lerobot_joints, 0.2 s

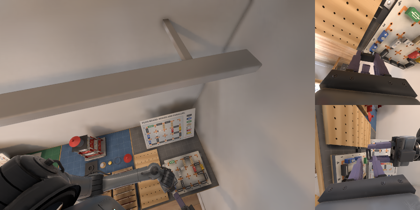R joints -35 22 -4 83 -55 17 59, 161 -141 127, 38 84 -38, 8 38 92, 30. L joints -10 3 -44 89 -37 -70 -35, 182 -84 120, -12 -27 -95, 91 -41 0, 39. Torso joints 786. Base. Camera 216 35 1020, 41 26 -87, 54 -84 0
{"right_j1.pos": -35.3, "right_j2.pos": 21.7, "right_j3.pos": -4.1, "right_j4.pos": 82.6, "right_j5.pos": -54.8, "right_j6.pos": 17.5, "right_j7.pos": 58.9, "right_grip.pos": 32, "left_j1.pos": -9.6, "left_j2.pos": 3.2, "left_j3.pos": -43.9, "left_j4.pos": 88.7, "left_j5.pos": -37.3, "left_j6.pos": -69.9, "left_j7.pos": -34.6, "left_grip.pos": 41, "t1.pos": 786.2, "forward.pos": 0.0, "left.pos": 0.0, "turn_left.pos": 0.0}

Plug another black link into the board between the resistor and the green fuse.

{"right_j1.pos": -32.4, "right_j2.pos": 20.7, "right_j3.pos": -5.5, "right_j4.pos": 76.5, "right_j5.pos": -57.4, "right_j6.pos": 23.3, "right_j7.pos": 59.2, "right_grip.pos": 32, "left_j1.pos": -9.6, "left_j2.pos": 3.1, "left_j3.pos": -43.8, "left_j4.pos": 88.6, "left_j5.pos": -37.5, "left_j6.pos": -70.0, "left_j7.pos": -34.7, "left_grip.pos": 31, "t1.pos": 786.2, "forward.pos": -0.1, "left.pos": -0.1, "turn_left.pos": 0.0}
